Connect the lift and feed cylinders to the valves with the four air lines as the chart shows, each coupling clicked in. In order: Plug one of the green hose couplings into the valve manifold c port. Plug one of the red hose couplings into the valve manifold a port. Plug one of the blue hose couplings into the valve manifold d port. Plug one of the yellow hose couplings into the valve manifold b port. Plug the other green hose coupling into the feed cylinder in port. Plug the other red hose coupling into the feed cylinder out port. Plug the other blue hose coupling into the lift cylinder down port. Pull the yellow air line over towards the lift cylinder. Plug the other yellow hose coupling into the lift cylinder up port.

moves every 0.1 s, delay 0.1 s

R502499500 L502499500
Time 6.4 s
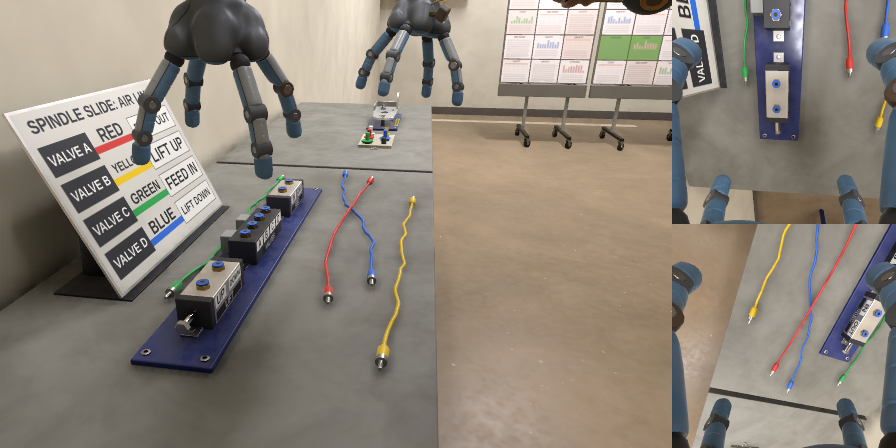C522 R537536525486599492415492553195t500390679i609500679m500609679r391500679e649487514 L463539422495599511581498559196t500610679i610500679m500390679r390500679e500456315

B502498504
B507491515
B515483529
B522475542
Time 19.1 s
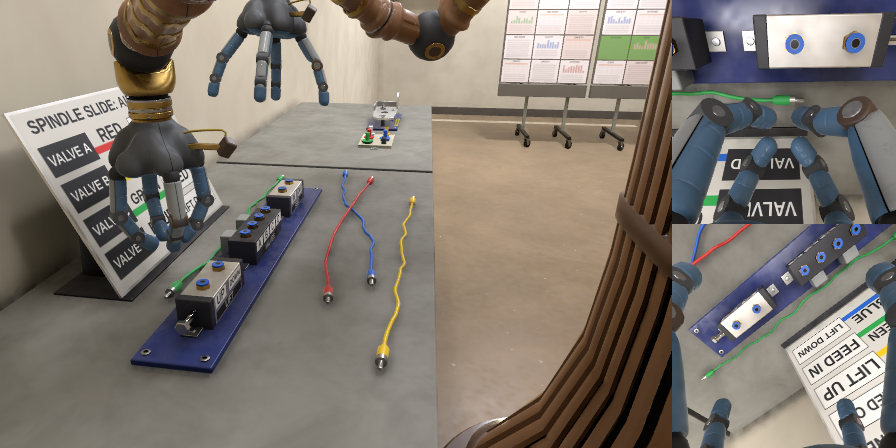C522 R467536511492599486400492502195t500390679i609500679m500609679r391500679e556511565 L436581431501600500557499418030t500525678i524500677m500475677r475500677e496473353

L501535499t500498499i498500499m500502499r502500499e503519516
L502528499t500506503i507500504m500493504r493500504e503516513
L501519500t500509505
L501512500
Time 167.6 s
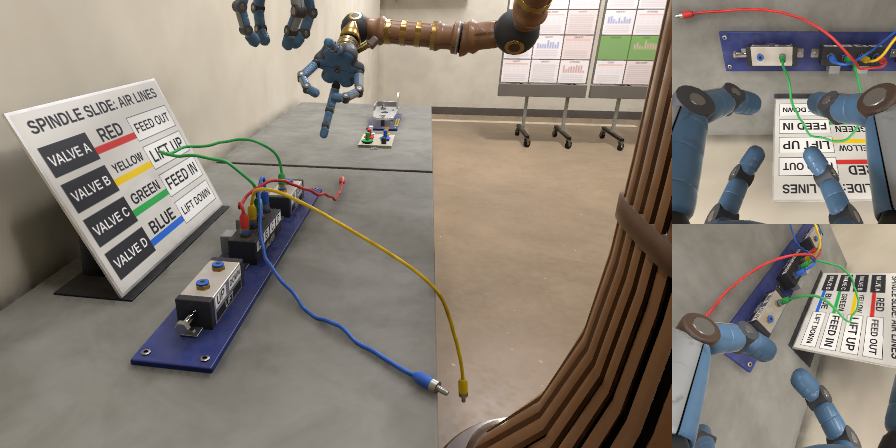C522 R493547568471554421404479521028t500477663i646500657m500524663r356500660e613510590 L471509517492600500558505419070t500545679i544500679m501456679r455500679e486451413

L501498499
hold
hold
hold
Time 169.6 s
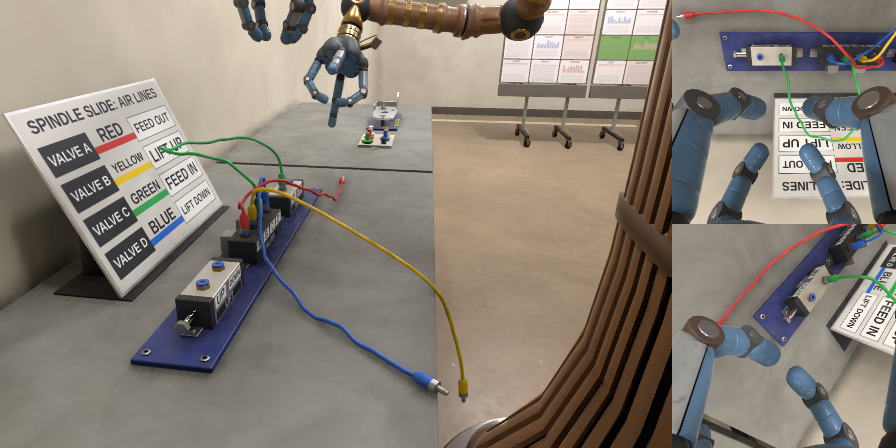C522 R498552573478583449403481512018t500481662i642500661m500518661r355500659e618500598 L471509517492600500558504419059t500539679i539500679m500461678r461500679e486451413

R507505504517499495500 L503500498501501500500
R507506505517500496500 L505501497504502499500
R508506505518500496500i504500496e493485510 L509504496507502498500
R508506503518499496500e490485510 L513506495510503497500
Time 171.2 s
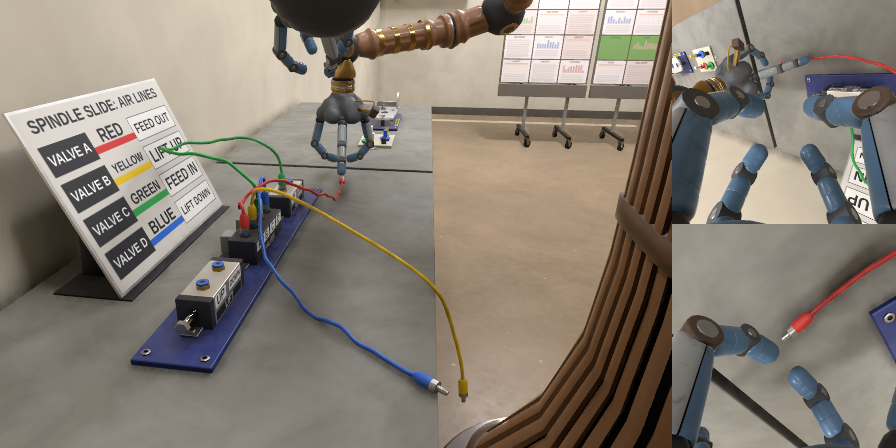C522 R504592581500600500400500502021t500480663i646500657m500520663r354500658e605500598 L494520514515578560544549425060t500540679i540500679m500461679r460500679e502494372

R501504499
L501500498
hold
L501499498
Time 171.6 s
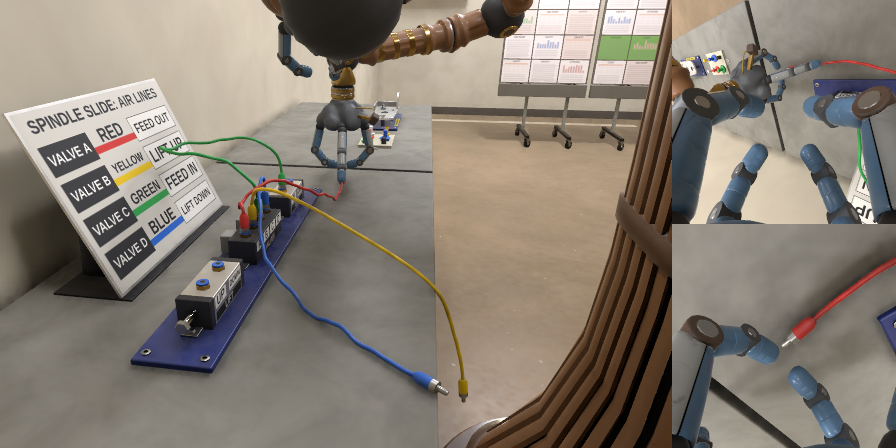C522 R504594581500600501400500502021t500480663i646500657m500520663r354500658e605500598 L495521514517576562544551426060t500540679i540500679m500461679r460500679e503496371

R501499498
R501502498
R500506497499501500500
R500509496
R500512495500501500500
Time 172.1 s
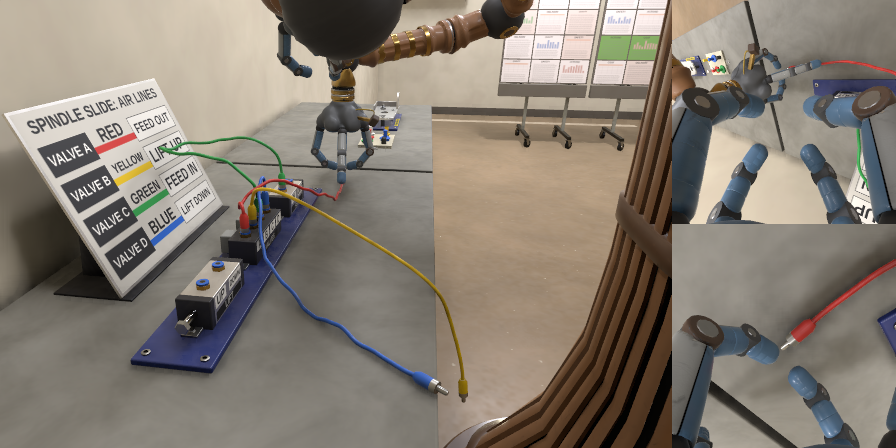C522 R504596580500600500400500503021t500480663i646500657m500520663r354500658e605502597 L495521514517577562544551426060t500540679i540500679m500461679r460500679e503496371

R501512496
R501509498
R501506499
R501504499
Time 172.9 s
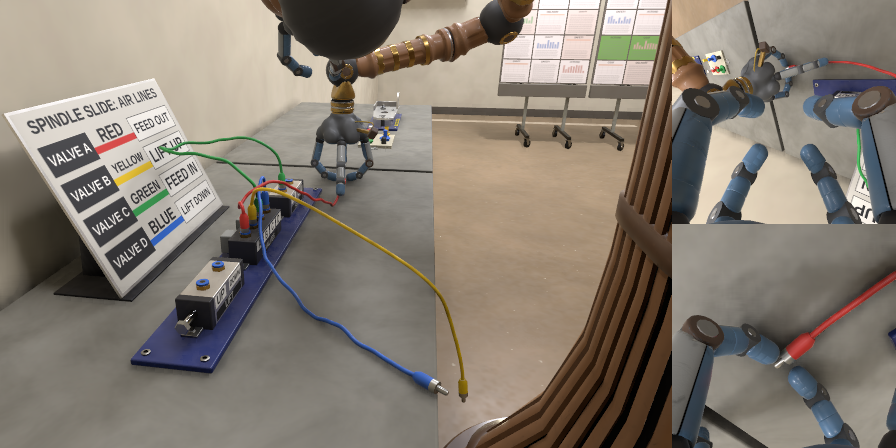C522 R504602579500600500400500504021t500480663i647500657m500520663r354500658e604504595 L495521514517577562544551426060t500540679i540500679m500461679r460500679e503496371

Rt500502500m500497500
Rt500505500m500495500
hold
Rt500505500m500495500
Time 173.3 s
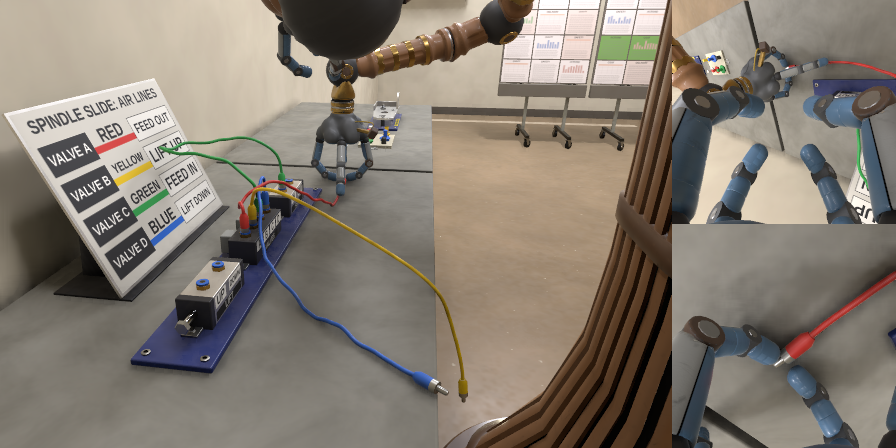C522 R504602579500600500400500504015t500483663i646500657m500517663r354500658e604504595 L495521514517577562544551426060t500540679i540500679m500461679r460500679e503496371

Rt500505500m500495500
Rt500505500m500495500
Rt500500499m500499499
Rt500506496i496500503m500490493r503500503
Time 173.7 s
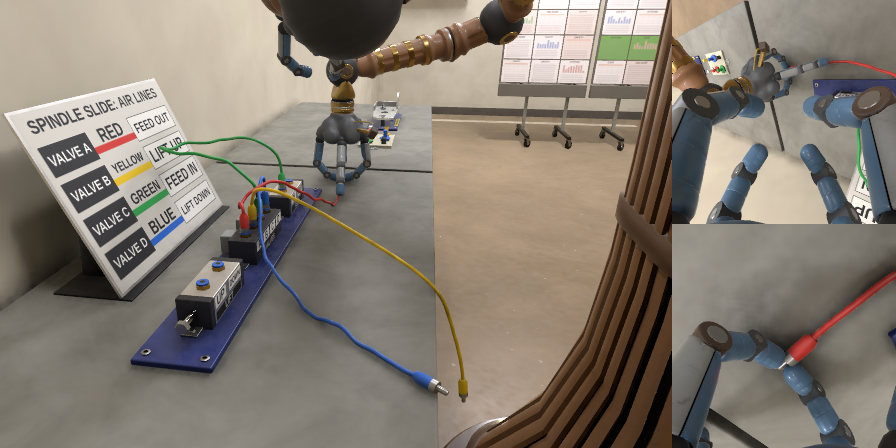C522 R504602579500600500400500504004t500489663i646500657m500512663r354500658e604504595 L495521514517577562544551426060t500540679i540500679m500461679r460500679e503496371

Rt500510493i493500506m500484488r508500506
Ri492500506
Ri492500506r508500506
Rt500509493i492500506m500486489r508500506
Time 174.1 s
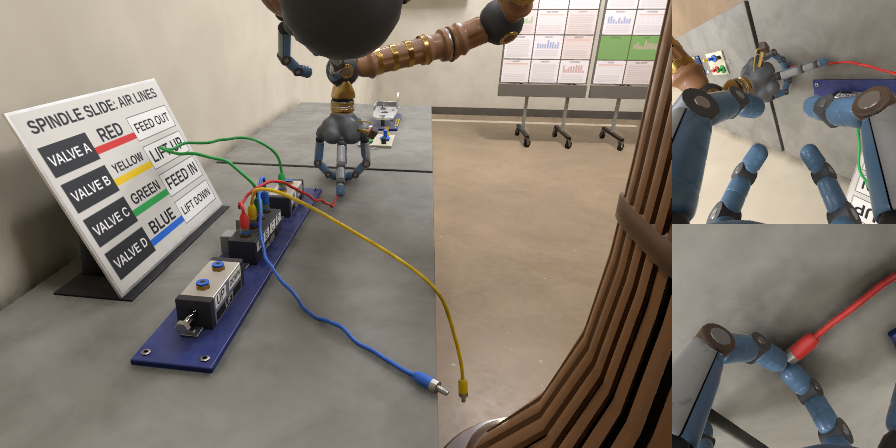C522 R504602579500600500400500504000t500490662i640500662m500510662r362500663e604504595 L495521514517577562544551426060t500540679i540500679m500461679r460500679e503496371

Ri492500506m500485488r508500505
Rt500510492i492500505r508500505
Ri492500505m500484487r508500505
Rt500511491i492500505m500483486
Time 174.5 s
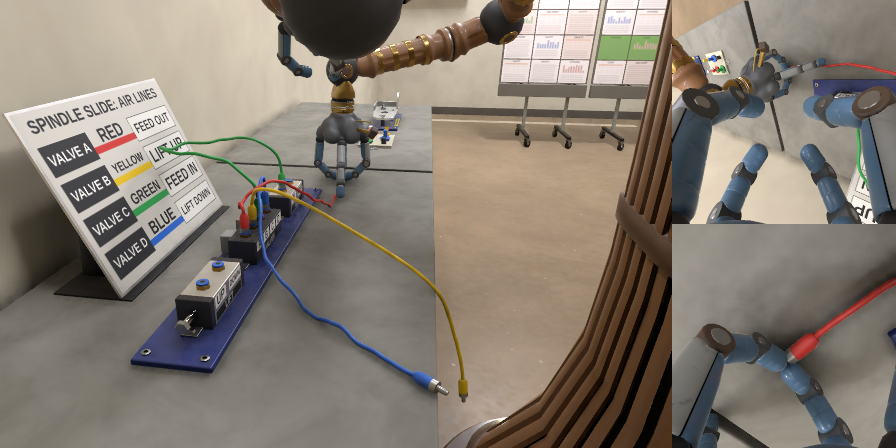C522 R504602579500600500400500504000t500491662i632500668m500510662r371500669e604504595 L495521514517577562544551426060t500540679i540500679m500461679r460500679e503496371

Ri494500504m500482486r505500503
Rm500482485r504500502
Rt500512490m500481484
R501499499t500513489m500480483
R501497498
R501493498t500514488i494500503m500479481r504500503
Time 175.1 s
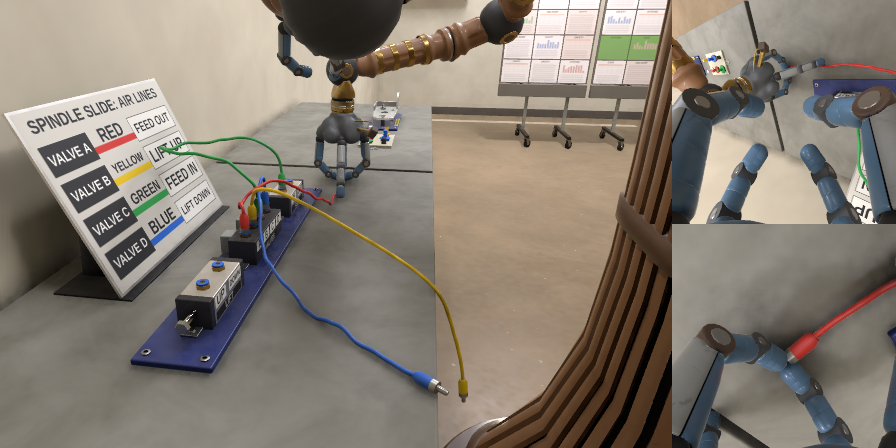C522 R504602579500600499400500504000t500490662i629500670m500510662r372500670e604504595 L495521514517577562544551426060t500540679i540500679m500461679r460500679e503496372

R500488499i494500503m500478481r505500503e496494504
R500480499t500513490i493500504m500481484r507500504e497490507
R501471499t500509493i493500504m500486489r508500504
R501461500i493500504r507500503
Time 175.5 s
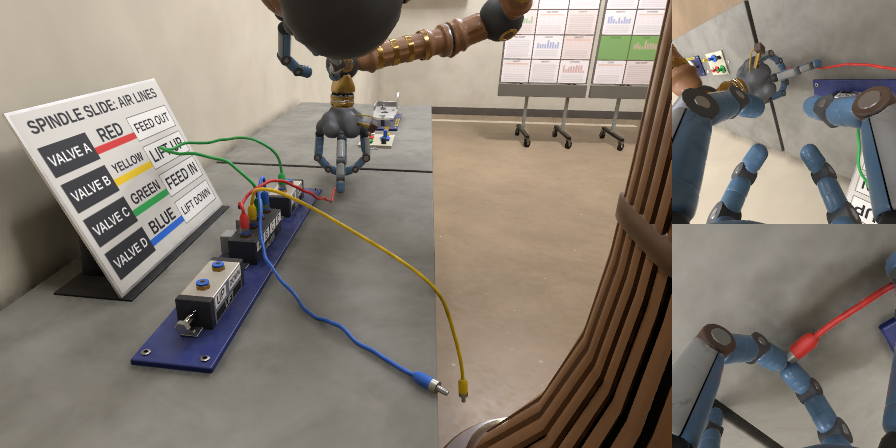C522 R504595579500600500400500504000t500491662i622500674m500510662r379500674e605500598 L495521514517577562544551426060t500540679i540500679m500461679r460500679e503496371

R501456499499501500500t500510492m500484487
R502459498496501500500t500512490m500481484r502500501
R503465497494502501500t500514488m500478481e505490507
R504472496491504502500t500516486m500476478
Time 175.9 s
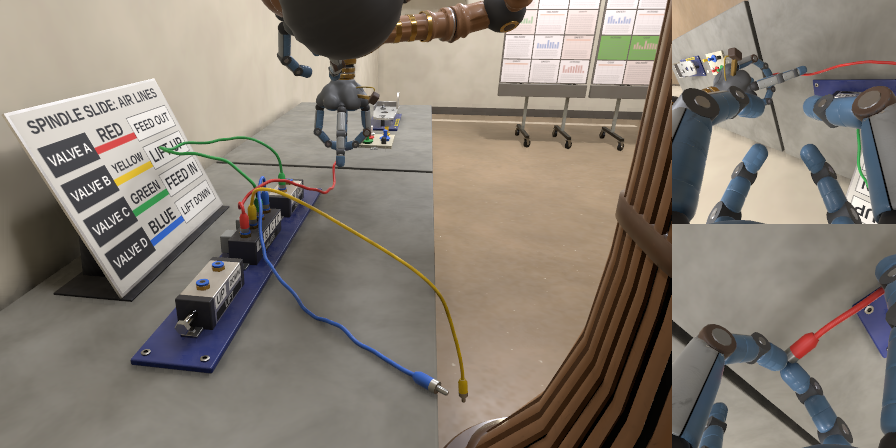C522 R504578579499600497400499505000t500491662i617500677m500510662r384500677e608495601 L495521514517576562544551426060t500540679i540500679m500461679r460500679e503495371

R506478494487505502500t500518483m500473474
R506484493485506503500t500519483m500472473
R506486493485507504500t500519482m500471472
R507487492484507503500t500520482m500471471
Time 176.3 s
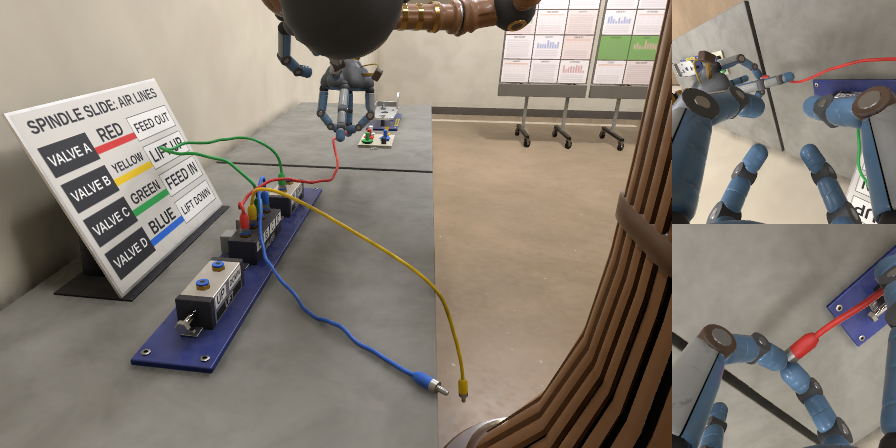C522 R506569576493597478401496514000t500491663i617500677m500510663r384500677e616498600 L495521514517577562544551426060t500540679i540500679m500461679r460500679e503495371

R507486492484506503500t500518484i499500500m500473474r501500500 L501499499
R506487492485506504500t500520481m500470470 L502499504
R506487492485506504500 L504498511e494495511
R506487492484506504500t500519482i499500500m500472472 L506496522e491492520
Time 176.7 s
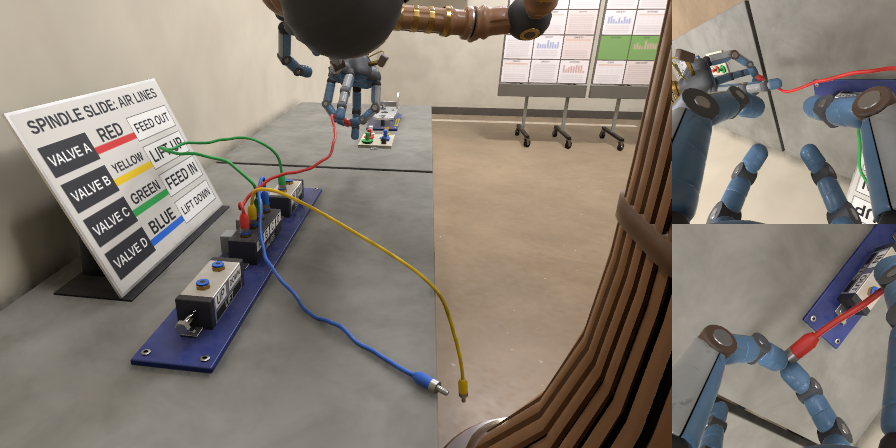C522 R508564573486591460403495523000t500491663i616500677m500510663r385500677e622502596 L495521515517576562544551426060t500540679i540500679m500461679r460500679e503495372

R507487493484507503500m500471472 L508495532e491492530
R507488493484507503500t500520481m500470470 L510496540e492493537
R507488493485506504500e511512487 L511499543501500501500e494494540
R506488492487505504500t500518483m500472473 L512506540e498497537
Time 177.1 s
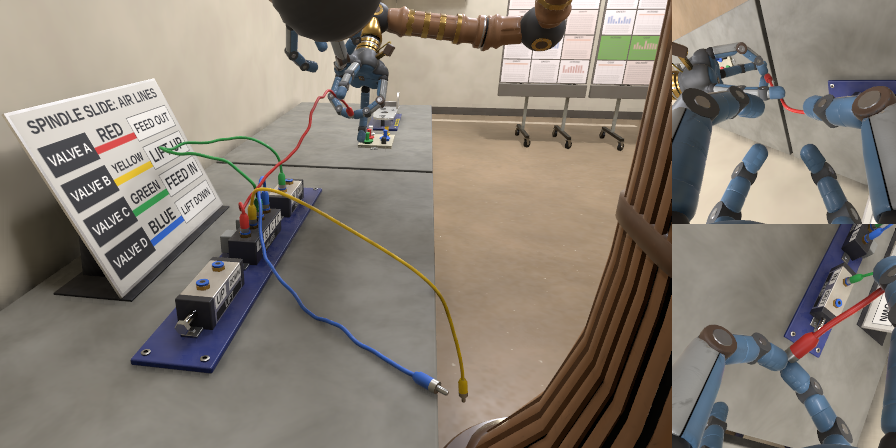C522 R510558569477578442406497534000t500491663i615500677m500510663r385500677e629509590 L498519528517577562544550425060t500540679i540500679m500461679r460500679e499492384

R505490493489504503500i499500501m500473474r500500501 L512514536e503502533
R504493494491503502500t500515487i496500502m500477480r504500502 L513523531501499500500e507507528
R503495496494502501500t500511490i494500502m500482485r506500502 L513530527e509511524
R501497497t500510492i497500501m500485488r503500501 L512530522e510511520
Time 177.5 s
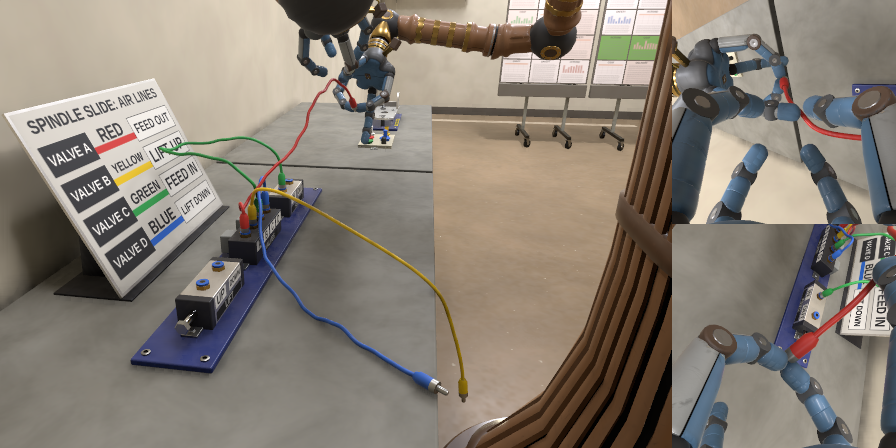C522 R512554566469565430409499541000t500491663i613500678m500510663r387500678e634514584 L504527547517577562544550425060t500540679i540500679m500461679r460500679e500493402

Ri501500500r499500499 L509526518e509510517
Ri504500499r496500499 L508518512e507507512
L506512507e504504508
hold
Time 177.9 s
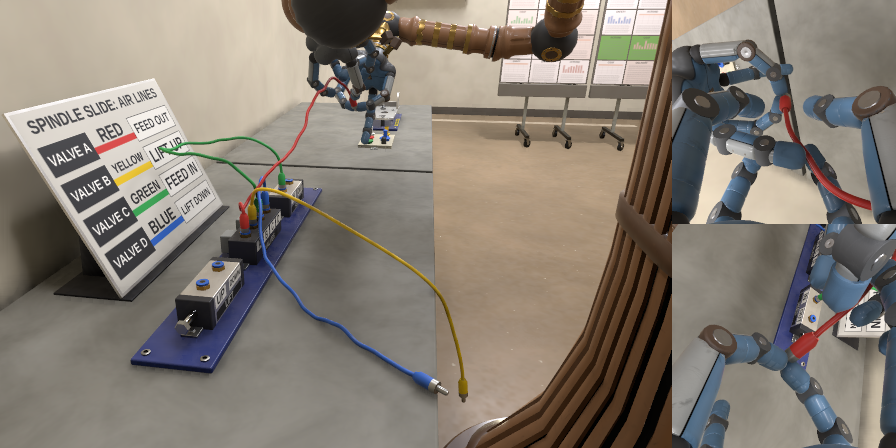C522 R512553566469564430409500541000t500491663i614500678m500510663r387500678e634514584 L507537555517576562544551426060t500540679i540500679m500461679r460500679e503496407

L501501499
hold
Ri501500499r499500499
Lt500498500i497500500m500502500r502500500
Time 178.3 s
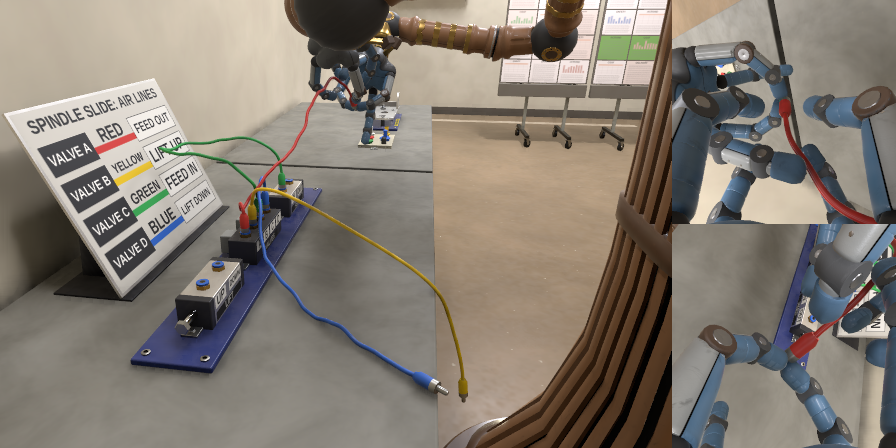C522 R512553566469564430409500541000t500491663i614500678m500510663r386500678e634514584 L507538555517576563544551426060t500540679i540500679m500461679r460500679e503496407

L503502501t500495500i495500500m500504500r505500500
L504506504i495500500m500504500
L505510507t500495500i495500500m500504500r505500500
L505512508t500495500i495500500m500504500r505500500
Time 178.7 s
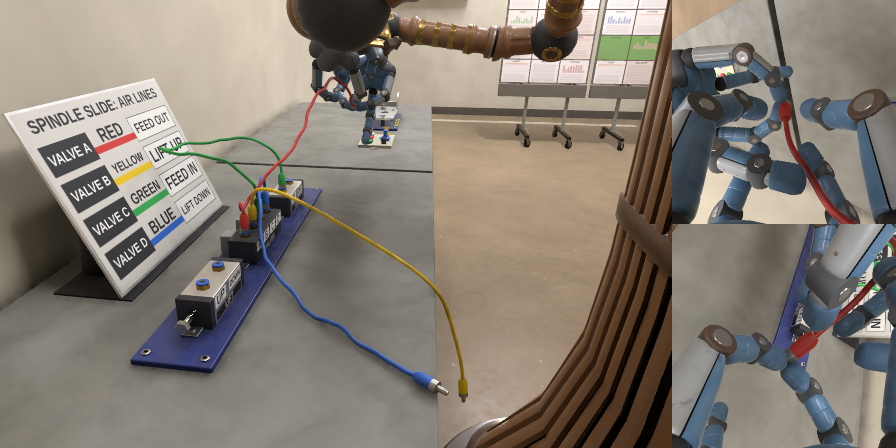C522 R512553566469564430409500541000t500491663i615500677m500510663r385500677e634514584 L508540557517576562544551426052t500535679i536500679m500464679r464500679e504496408

L505512507t500495500i495500500m500504500r505500500
L505509506t500495500i495500500m500505500r505500500
L504507504t500495500i495500500m500505500r505500500
L503504502t500495500i494500500m500505500r505500500
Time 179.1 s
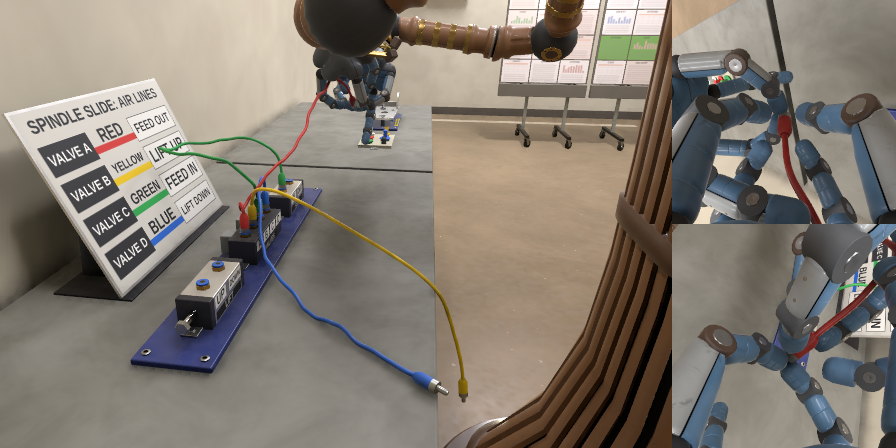C522 R512553566469564430409500541000t500491663i615500677m500510663r385500677e634514584 L510546561517576562544551426041t500529679i530500679m500469679r470500679e506498412

L502502501t500495500i494500500m500505500r505500500
Lt500495500i494500500m500505500r505500500
Lt500495500i494500500m500505500r505500500
Lt500495500i494500500m500505500r505500500
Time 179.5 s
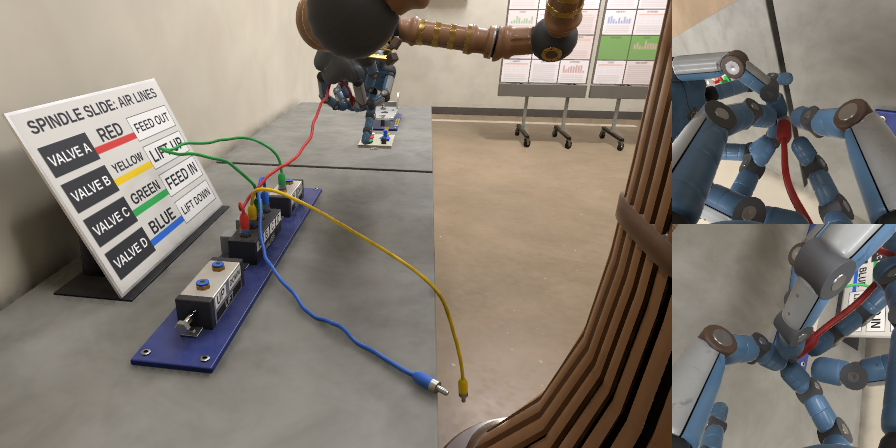C522 R512553566469564430409500541000t500491663i615500677m500510663r385500677e634514584 L510547561517576563544551426027t500522679i523500679m500475679r476500679e506499413

Lt500495500i494500500m500505500r506500500
Lt500495500i494500499m500505500r506500500
Lt500495500i493500499m500505500r506500500
Lt500495500i494500500m500505500r506500500
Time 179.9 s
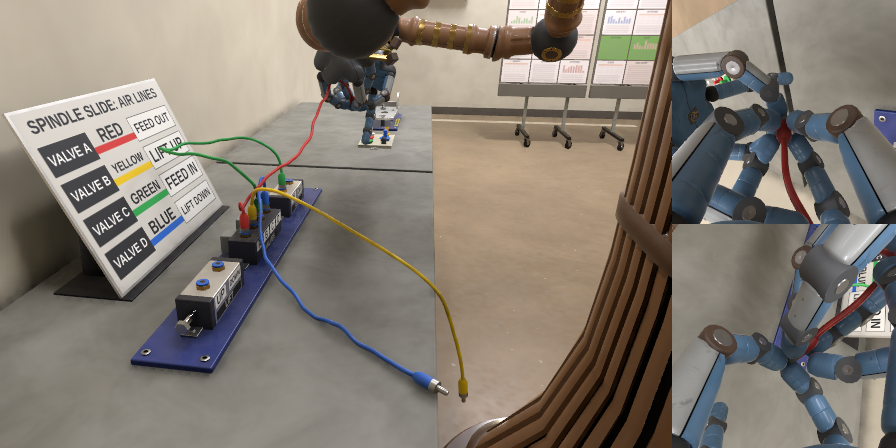C522 R512553566469564430409500541000t500491663i615500677m500510663r385500677e634514584 L510547561517576563544551426017t500517679i517500679m500480679r482500679e506499413

Lt500500499i499500500m500506500r506500500
Rt500511491m501483486 Lt500501499i500500499m500506500r501500499
Rt500513489m501480483 Lt500492496i488500494m500508495r510500494
Rr501500501 Lt500480489i471500482m500524484r526500482
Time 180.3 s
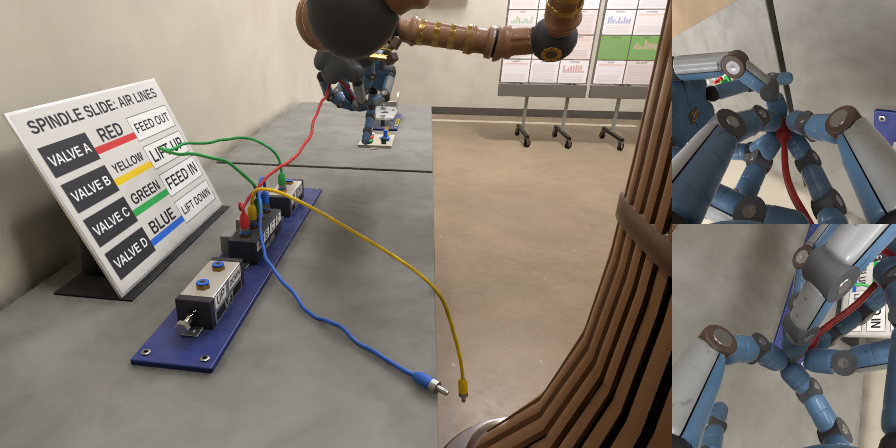C522 R512553566469564430409500541000t500491663i615500677m500510663r385500677e634514584 L510547561517576563544551426013t500517679i517500680m500485680r484500680e506499413

Rt500510492i499500501m500484488 Lt500473484i462500474m500532475r536500475
Rm500484487 Li464501474
Lt500477485i465502475
Ri501500500r499500500 Lm502532476
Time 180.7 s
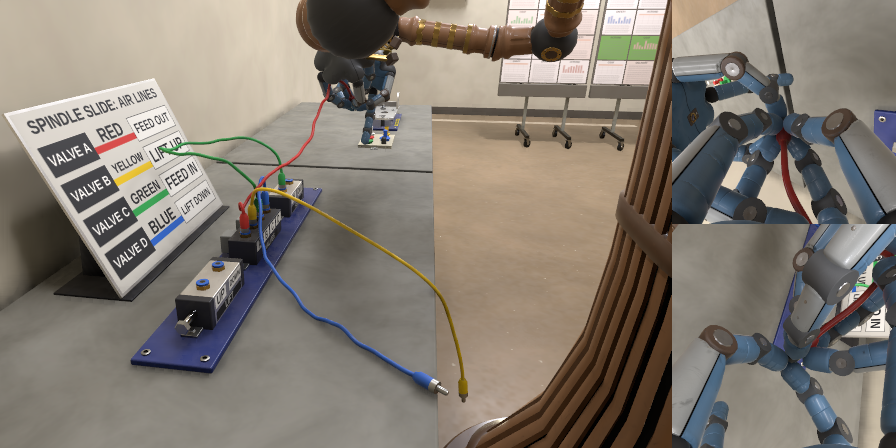C522 R512553566469564430409500541000t500492663i616500677m500510664r384500678e634514584 L510547561517576562544551426008t500513678i513498679m499485678r486500679e507499413

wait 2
Rt500507493i503500498m500486488r497500498
Rt500499497i514500492m500497494r486500492
Rt500489500i520500489m500509498r478500487 Li465504475m503532476
Rt500486501i522500486m500514500r483500490 Lt500476484i463504473m503534474r536499473
Rt500487502i516500489m500515502r484500489 Lt500473481i460504468m503538470r540499468
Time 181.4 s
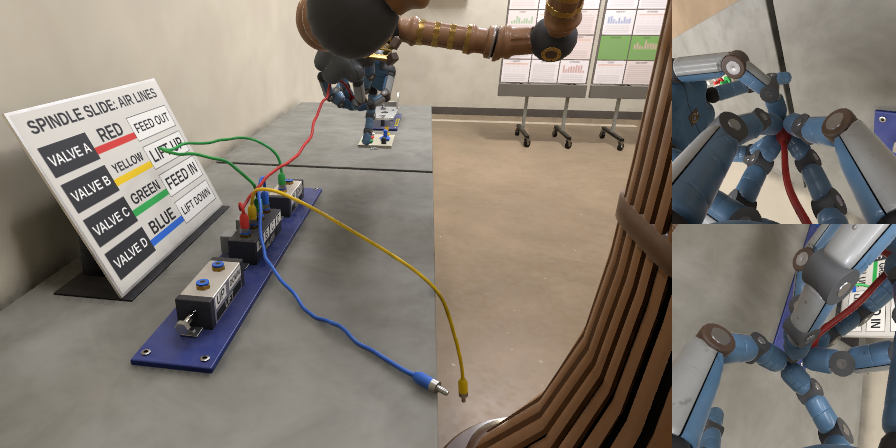C522 R512553566469564430409500541003t500489661i628500671m500511661r372500671e634514584 L510547561517576562544551426008t500513678i513498679m499486678r486500679e506499413

Ri508500494m500508502r488500491 Lt500477485i466504475m503532476r534499475
Rt500498500i510500492 Lt500475483i462504471m503536472r538499471
Ri510500491 Lt500472480i458504466m503539468r542499466
R502498500i511500490m500499500 Lt500469477i455504461m503543463r545499461
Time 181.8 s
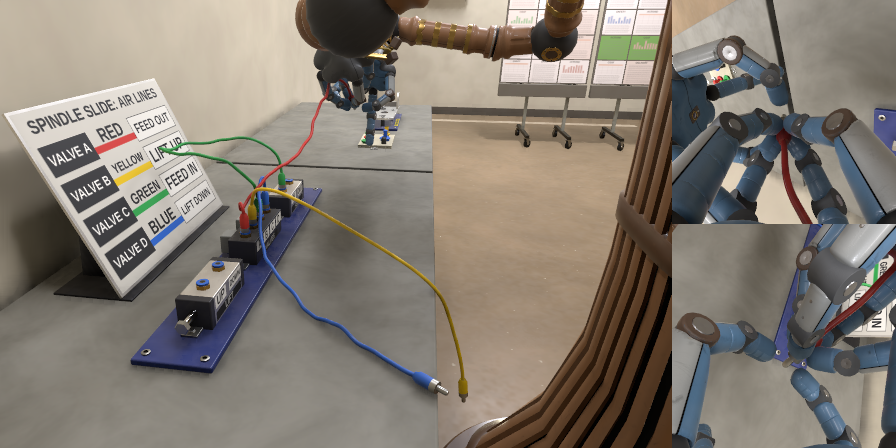C522 R512554566469564430409500541028t500476663i635500667m500524663r356500659e634514584 L510546561517576562544551426008t500513678i513498679m499486678r486500679e506498413

R503499503i512500489
R505499508i514499488 Li455505462r545499462
R508499514i514499487 Lm504543463
R511496521i513500488 Lt500474482i461505469m504537470r539498469
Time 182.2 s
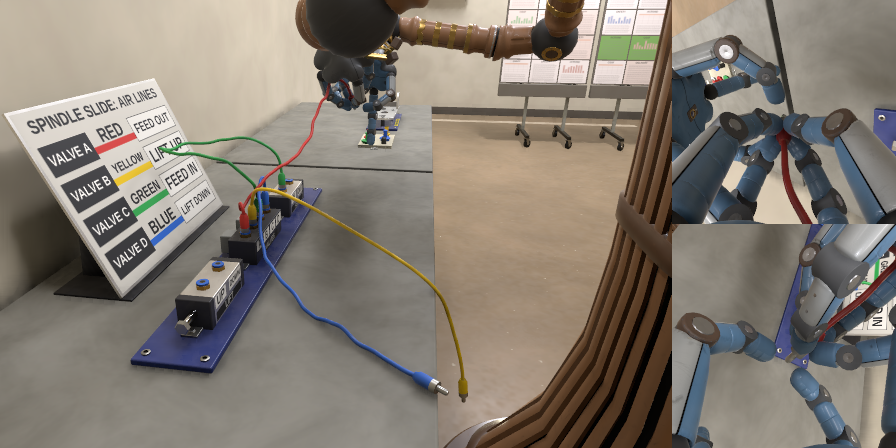C522 R513554569469564430409500541028t500476663i642500661m500523663r354500658e635513585 L510547561517576562544551426008t500513678i513498679m499486678r486500679e506498413

R514492526i509500491 Lt500478486i466506476m504532477r534498476
R515488529500501500500i502500498 L499499497
R514483531i497500503e503484515 L496499494498499501500i466506475
R507483526499500500500 L491499489494498502500
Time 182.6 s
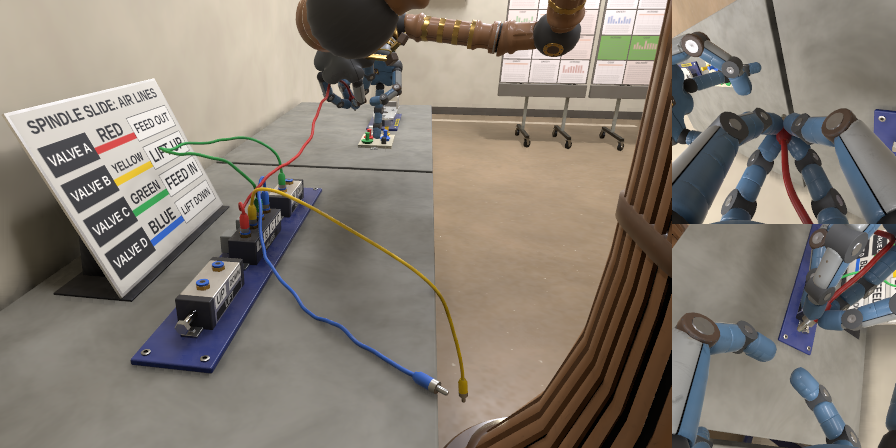C522 R518551579468564430409500542027t500476663i650500654m500523663r354500658e637510587 L510547561517576562544551426008t500513678i513499679m499486678r486500679e506499413

R495487518497499502500 L484500484490496503500
R481496507495499503500i499500501 L478502480487495503500t500476483i464506472m504534474r536498473e488478508
R467503496494499504500 L475503477484495504500e487474511
R462508489493499504500 L474503475483494505500t500473481i460506468m504537470r540498469e488474514
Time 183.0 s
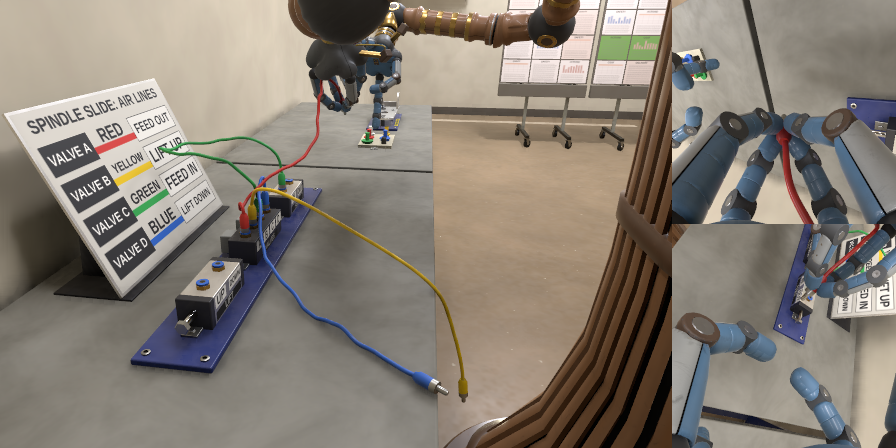C522 R514546588467559426409499541027t500476663i647500657m500523663r354500658e629506592 L501548553510586550547540421008t500513678i513499679m499486678r486500679e501490414

R464509488493499504500 L475503475483494504500t499470478i456506463m504541465r543498464
R472507490495499503500 L474502475483494504500t499469477i455506461m504543463r545498462
R482504492497500502500 L475501475482494505500
R491501495499501502500 L475503475483495505500
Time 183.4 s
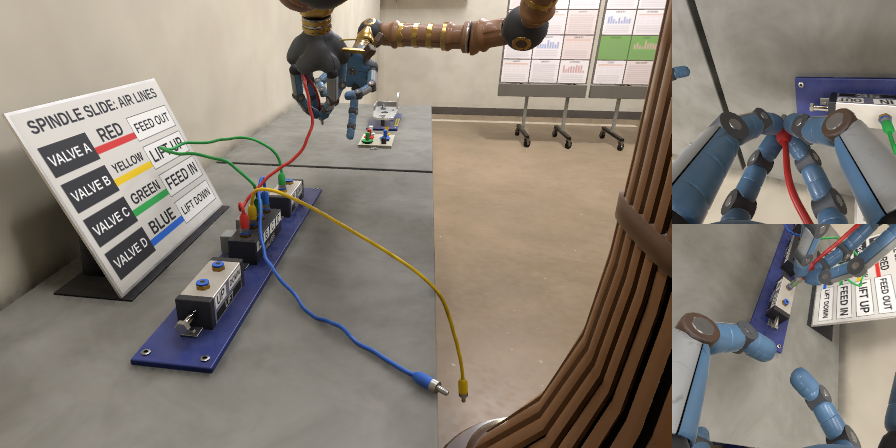C522 R499549584466550420408499538027t500476663i646500657m500523663r354500658e616508592 L489550542500596527552523418008t500513678i513499679m499486678r486500679e498481419

R497500497 L476506477484495504500
L478512481486495504500t499471480i457506465m505540467r542498466e501486522
L482520487490497503500t499471479i457506464m505541466r543498465e504493521
L485527492494498502500t499469477i455506461m505543463r545498462e507502517
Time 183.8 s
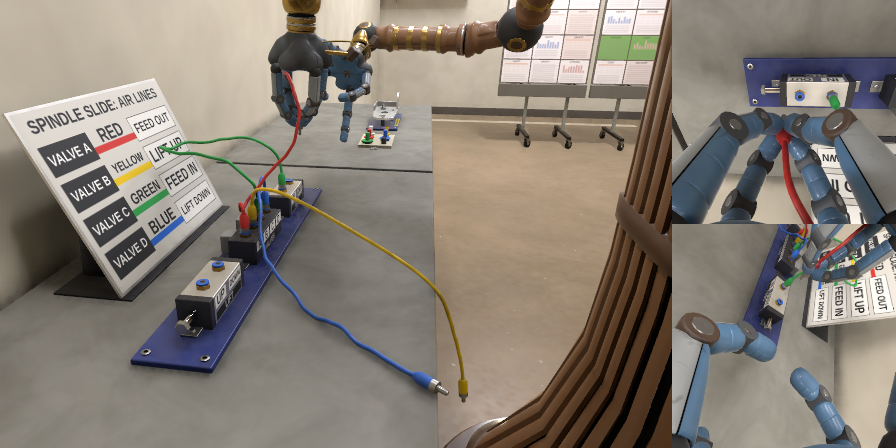C522 R498550583465549420408498539027t500476663i646500657m500523663r354500658e615508592 L479554533494600507557509418008t500513678i513499679m499486678r486500679e497477424

L490531497t499469477e509508514
L495529499t499469477
L498523499
L500516499i455501461m501542464r545500462
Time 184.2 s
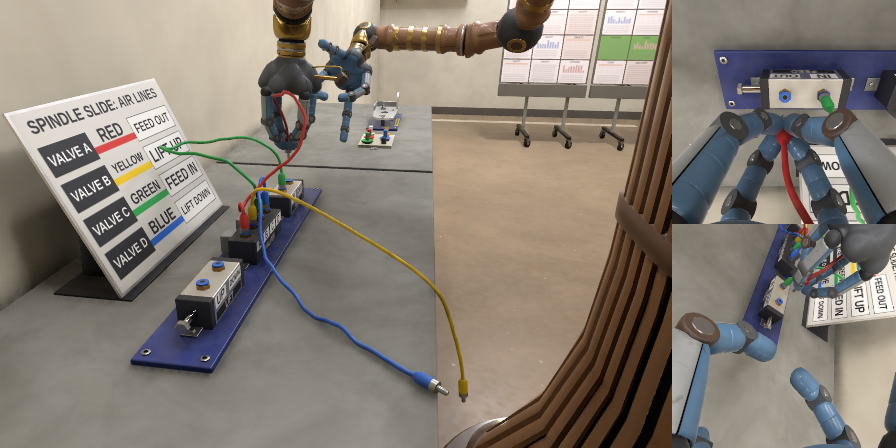C522 R497550583465549420408498539027t500476663i646500657m500523663r354500658e616509591 L474568532493600501558505419007t500513678i513499679m499486678r486500679e501480429

L501510499
L501504499
Lt500473481i460502468m502537471r540499469
L501499498t500477485i466503475m503531477r534499475
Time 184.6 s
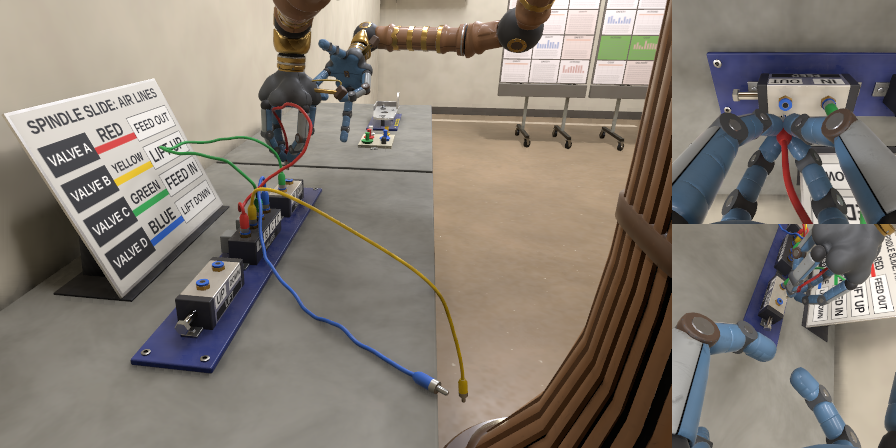C522 R498550583465549420408498539027t500476663i646500657m500523663r354500658e616509591 L473572532493600502558506419007t500513678i512497679m497486678r486501679e502482430

hold
hold
L501501499500500500500
L501503499499500500500
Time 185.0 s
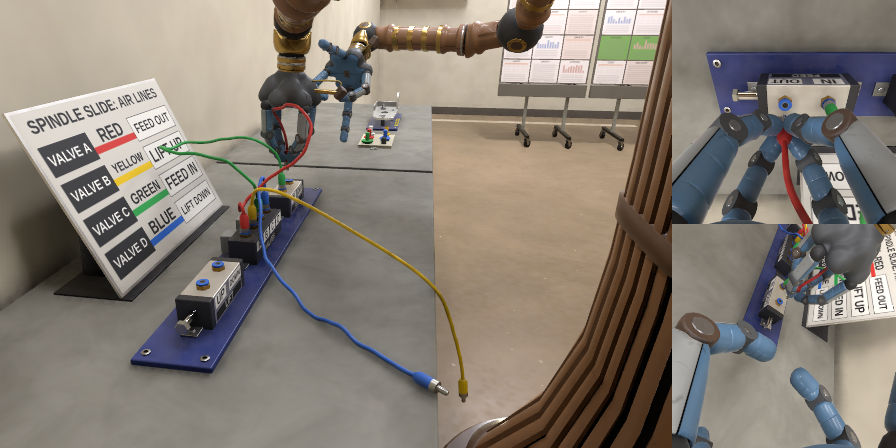C522 R498550583465549420408498539027t500476663i646500657m500523663r354500658e616509591 L473572532492600502558506419008t500513678i512497679m497486678r485501679e502482430

L502505498499500499500
L502506498499500499500
L502507498
L502507498
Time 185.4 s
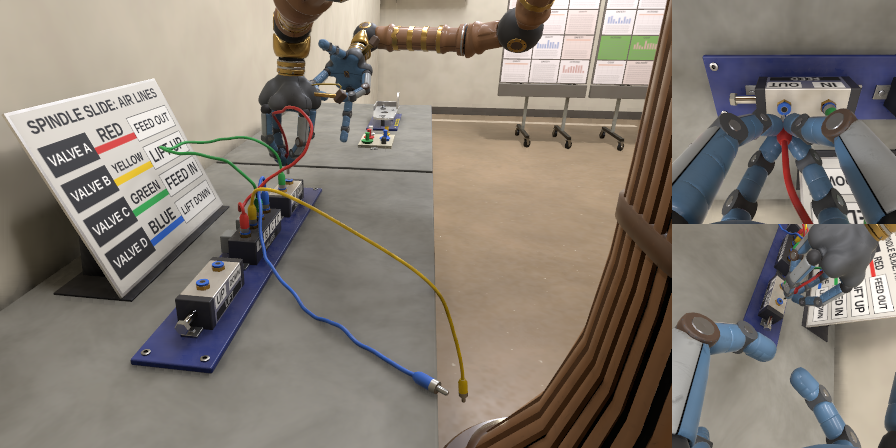C522 R498550583465549420408498539027t500476663i646500657m500523663r354500658e616509592 L474575531494600500558504419008t500513678i512497679m497486678r485501679e503482431

L501507498500500500500
L501507499
L501505499
L501503499
